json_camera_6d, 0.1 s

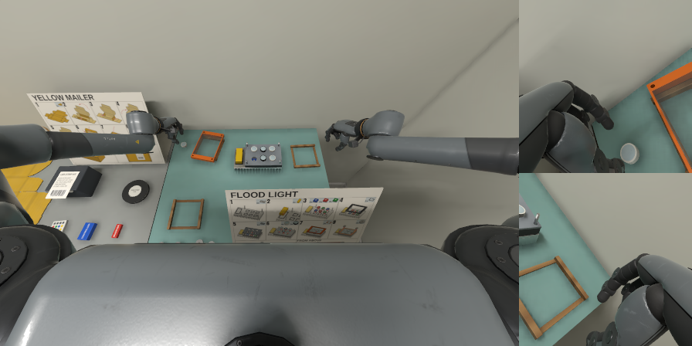R 302 -122 702, 1 46 89, -41 -81 43, 22, tips 17 20 123, 26 73 125, 6 44 75, -13 40 66. L -369 -164 782, 1 47 88, 1 88 -47, 22, tips 17 -20 123, 26 -73 125, 6 -44 75, -13 -41 66. Base. Head 0 62. Camera 689, 0 -47 -88
{"right": {"position": [0.302, -0.122, 0.702], "rotation": [-0.912, 0.368, -0.179, -0.409, -0.806, 0.427], "gripper": 0.022, "thumb": [0.017, 0.020, 0.123], "index": [0.026, 0.073, 0.125], "middle": [0.006, 0.044, 0.075], "ring": [-0.013, 0.040, 0.066]}, "left": {"position": [-0.369, -0.164, 0.782], "rotation": [1.000, -0.010, 0.000, 0.009, 0.885, -0.466], "gripper": 0.022, "thumb": [0.017, -0.020, 0.123], "index": [0.026, -0.073, 0.125], "middle": [0.006, -0.044, 0.075], "ring": [-0.013, -0.041, 0.066]}, "base": [0.000, 0.000, 0.000], "head": [-0.001, 1.080]}

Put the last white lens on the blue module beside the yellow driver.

{"right": {"position": [0.303, -0.122, 0.702], "rotation": [-0.912, 0.368, -0.179, -0.409, -0.806, 0.427], "gripper": 0.022, "thumb": [0.017, 0.020, 0.123], "index": [0.026, 0.074, 0.125], "middle": [0.006, 0.044, 0.074], "ring": [-0.013, 0.041, 0.066]}, "left": {"position": [-0.372, -0.164, 0.785], "rotation": [1.000, -0.014, 0.005, 0.015, 0.886, -0.464], "gripper": 0.022, "thumb": [0.017, -0.020, 0.123], "index": [0.026, -0.073, 0.125], "middle": [0.006, -0.044, 0.075], "ring": [-0.013, -0.041, 0.065]}, "base": [0.000, 0.000, 0.000], "head": [-0.002, 1.079]}
